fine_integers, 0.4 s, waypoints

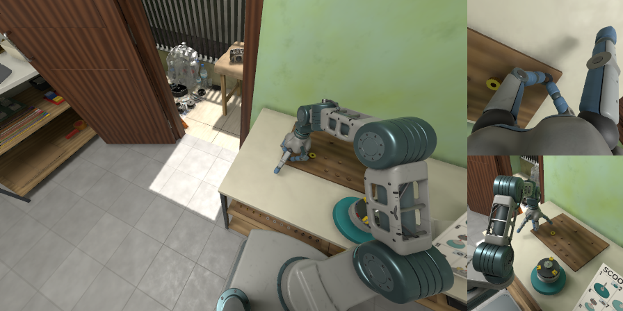R 538 143 848, 0 0 -100, 33 94 0, 10, tips 0 -13 157, 113 0 148, 0 16 157, -111 0 148. Base. Camera 6 194 1542, 51 23 -83, 41 -91 0
53759,14349,84800,-5272,-30962,-1,993,0,-1301,15745,11269,0,14765,0,1592,15736,-11124,0,14807,0,0,0

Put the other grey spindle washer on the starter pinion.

49172,4990,89027,-5301,-30944,-14,0,0,-985,15606,11587,0,14423,0,1093,15512,-11133,0,14798,2,0,-5
